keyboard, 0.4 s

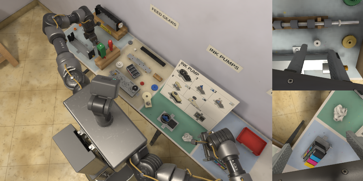R 393 1149 165, 0 100 0, -12 0 99, 110. L -275 1313 949, 0 100 1, 54 0 -84, 42. Base. Camera 1385, 3 92 39, 100 -3 0

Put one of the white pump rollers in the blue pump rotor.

L> a2 f23 s1 x10
